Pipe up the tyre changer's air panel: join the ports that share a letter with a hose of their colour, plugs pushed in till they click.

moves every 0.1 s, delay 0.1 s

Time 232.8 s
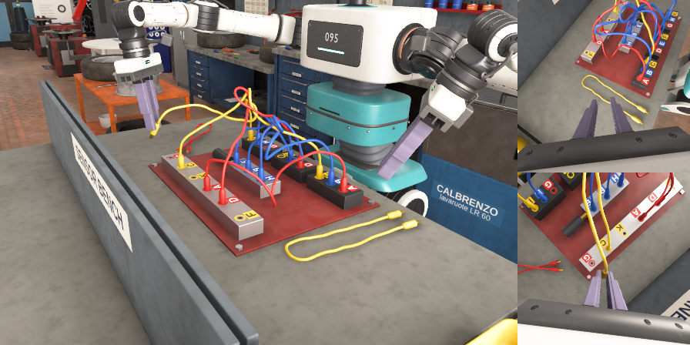C523 R440575501523597491465500406013e461516571 L556569424455588518537500593030e651541435

R540508460490506476500e505525479
R535519468491506480500
R526528479493504487500
R518531489496502493500
R511524495498501497500
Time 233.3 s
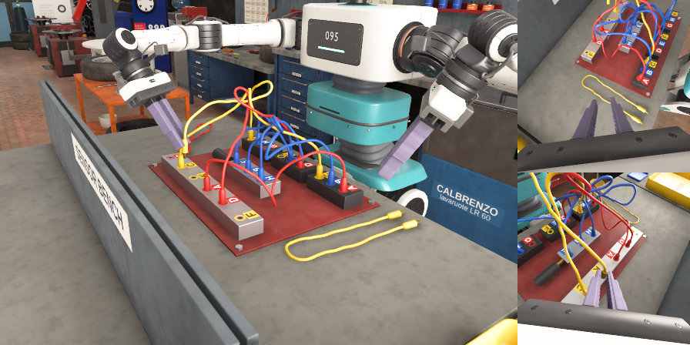C523 R458582485553581475457500410013e463528565 L556569424455588518537500593030e651540435

R506514497
hold
R500502500
hold
hold
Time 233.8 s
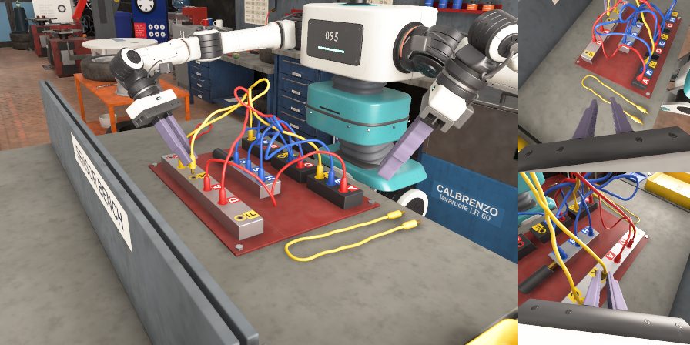C523 R461589483555579473456499410013e463533565 L556569424455588518537500593030e651540435

hold
hold
R501499500
R501499501
hold
R500500500
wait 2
R500503500500501498500
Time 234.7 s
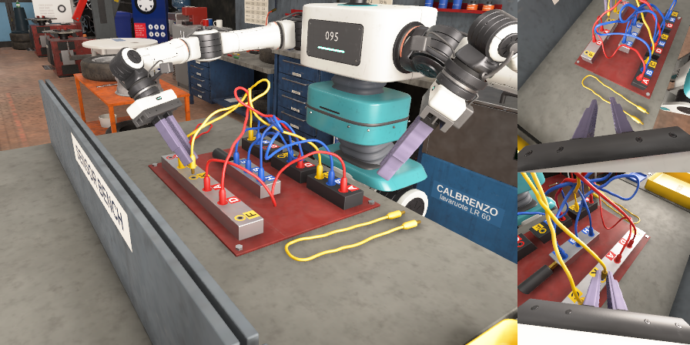C523 R461589483555579473456500410013e463533566 L556569424455588518537500593030e651540435

R501506500
R501508500
R500508500
R499510500
R500512500
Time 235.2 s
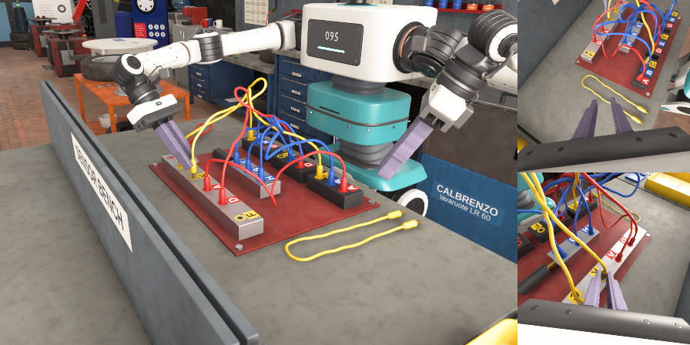C523 R461593483556578472455500410013e463536565 L556569424455588518537500593030e651540435

R500516501501500500500
R500518502502500501500e501504499
R500521503503500502500e500502498
R500520504e500505499
R500521504504500503500
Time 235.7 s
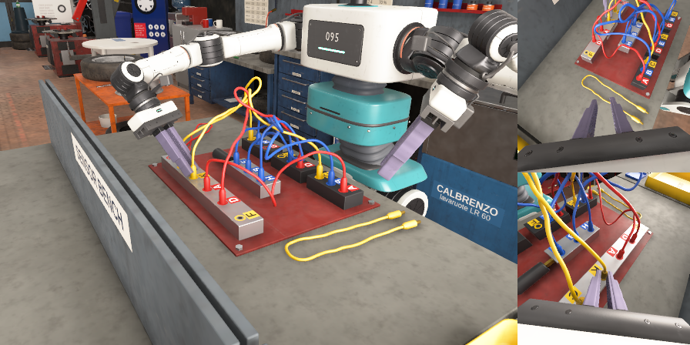C523 R461596483557577472455500411013e463536565 L556569424455588518537500593030e651541435

R500519503
R500509502502499501500
R500499500501499500500
R500497500
R500497500500500500500
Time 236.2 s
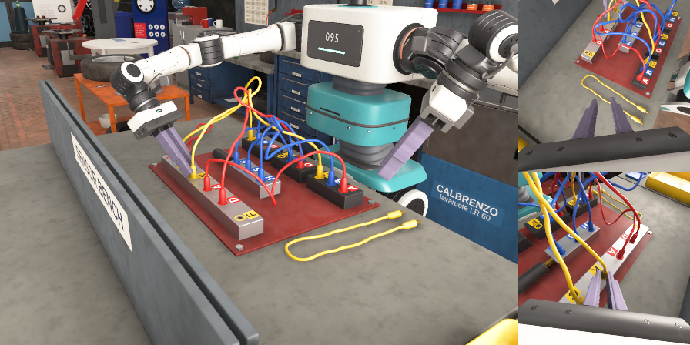C523 R461596483557578473456501410013e463537565 L556569424455588518537500593030e651541435

hold
hold
R500497500500500500512
hold
hold
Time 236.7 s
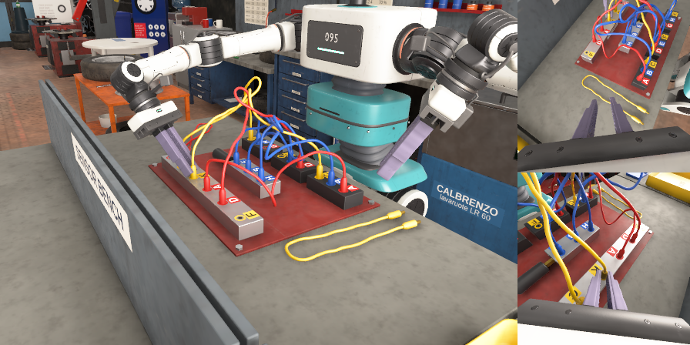C523 R461596483556578473456501410013e463536565 L556569424455588518537500593030e651541435

hold
R500500501 L501501501500499499500
R497495502 L504504505497496493500
R493487504500500500505 L507506510495492485500
R486476506 L510510514494489479500
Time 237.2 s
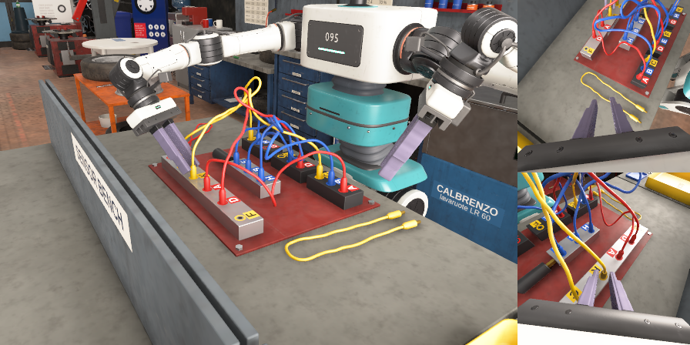C523 R460592484556578472456500410030e463535565 L558570426464593512531500595030e649538433

R481466509500501501500 L512514515494487476500
R479459514501502502500 L513517515495486475500
R479459521501504502500e493474518 L513517515496486475500e481482487
R487473531502506503500e488481540 L511515513497488477500e461473480
R497489540502506504500e486491556 L508512511499489478500
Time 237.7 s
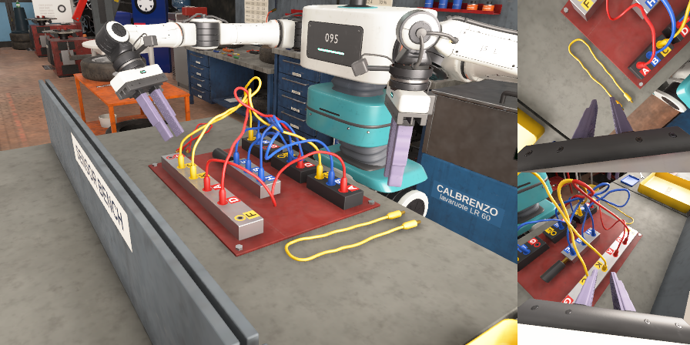C523 R450574494551581471450500413030e460524574 L565579434507600499507500600030e632523421

R501497546502506504500 L508511512500489480500
R504499554503508504500 L511514514501488478500
R506497561504509505500 L512515516502487476500
R506497565505509505500e511493569 L511514518503487475500
R505497565505509504500e517495565 L510513518504486475500
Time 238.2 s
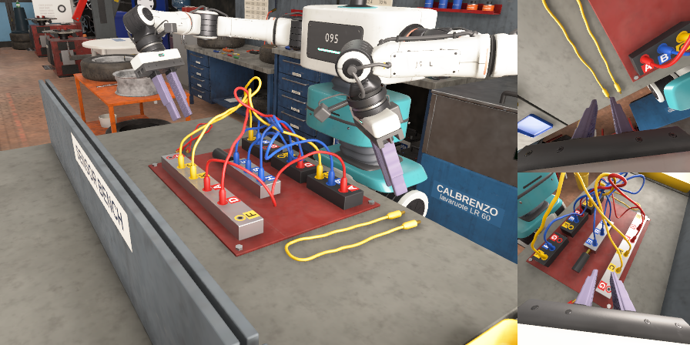C523 R452572524538587468437499422030e460521612 L570586442549587508484500599030e608515415

R505497564505509504500e522497560 L510512519506486475500
R505497564505508504500 L510511521507487476500
R506497565505508504500 L509511520508487477500
R505497565506509504500 L507513517508488479500
R505498564506509504500 L504517510507490484500
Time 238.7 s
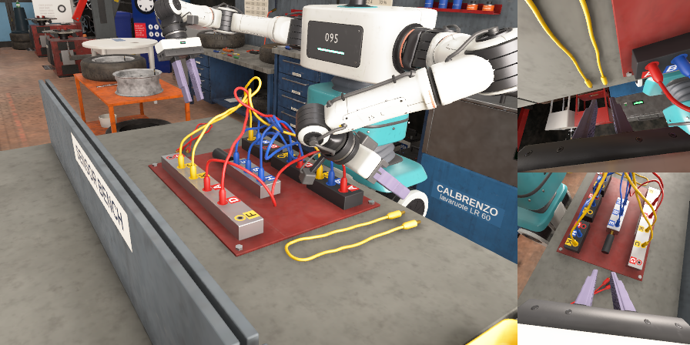C523 R455570559525592470424499435030e475522643 L575593453577554534460500592030e588522415

R505499560506508503500 L502516504505493490500
R504499552505506502500 L501510501
R503499540504505502500 L500504500501500499500
R502500527503503501500 L499501500500500500500
R501500515502502500500
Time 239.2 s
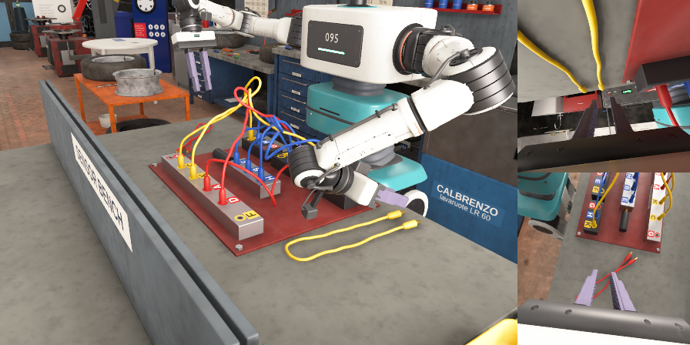C523 R457570584517595474417499444030e491526658 L575597454580544541454500589030e584527415

R500500506502501500500
hold
hold
L500505500
L500511500
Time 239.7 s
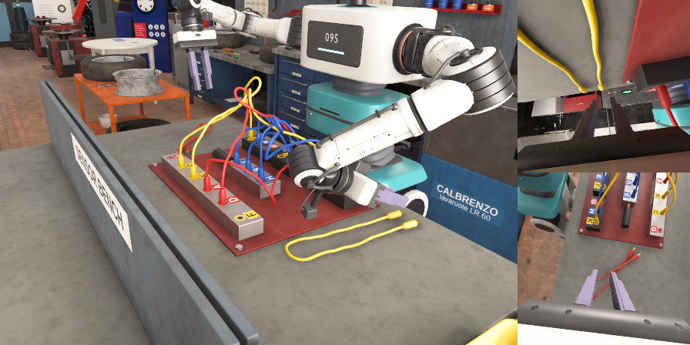C523 R457570586516596475417500445030e492526658 L575598454579545541454500589030e584527415

L500517499500501500500e491505502
L499520499
L499516500
L499511500500500501470
hold
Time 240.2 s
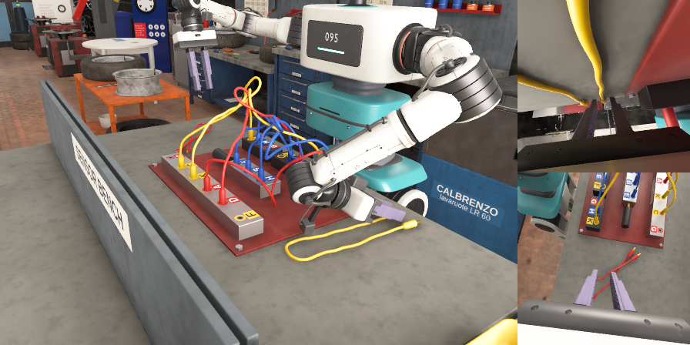C523 R457570585516596476417500445030e492526658 L575606454580545541455500589030e580530416

L500501500
hold
L500498501
L500482501499498501500
L499463501499496502500
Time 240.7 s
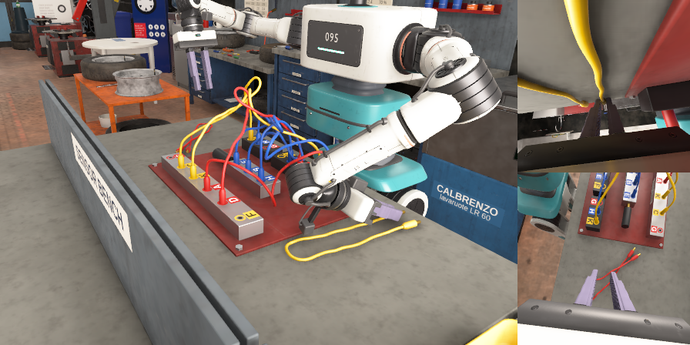C523 R457570585516596476417500445030e492526658 L575603454579546541454500589013e582529416

L497452501497491506500
L494449502495485508500e545473496
L489453502493480509500e545475500
L483459501491478510500
L477465500490477509500
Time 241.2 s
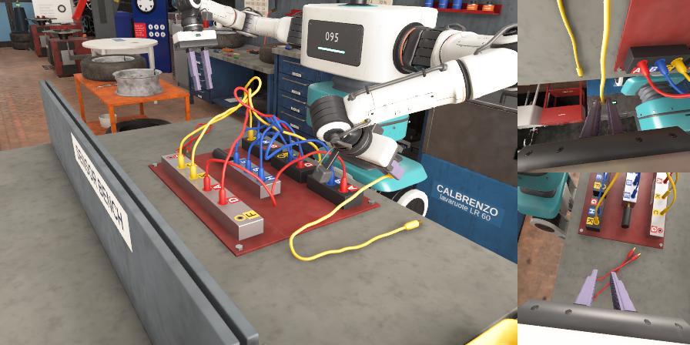C523 R457570586516596476417500445030e492526658 L570578454556563554430500571013e605516415

L472468499489476509500
L467472497488476508500
L463476496487477508500
L460479495486477506500
L458482493485476505500
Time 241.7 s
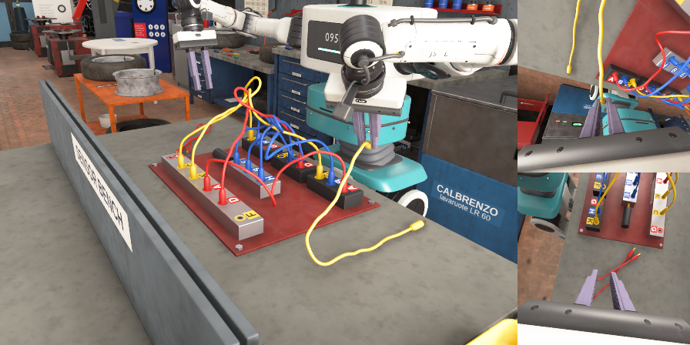C523 R457570585516596476417500445030e492526658 L551564453520582553406501534013e613511417

L457486492485476504500e492482503
L457489492485476503500e487478504
L456491491484476501500
L456493491484476500500
L457496490484477499500
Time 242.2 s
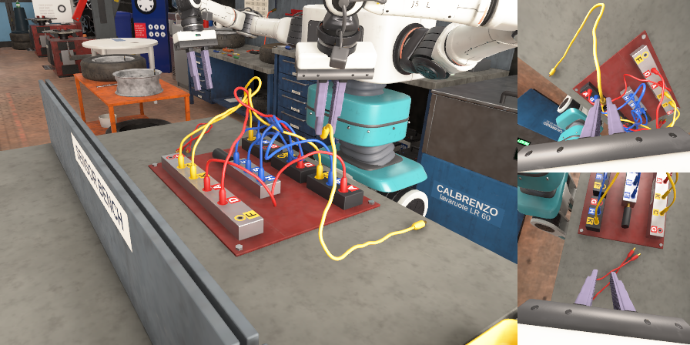C523 R457570585516596476417500445030e492526658 L527558448498595530401501489013e603500419

L458499490485477498500
L458501490485476496500
L459503490485476494500e452475520
L460506490485476493500e448478525
L462510490486476493500e445486528
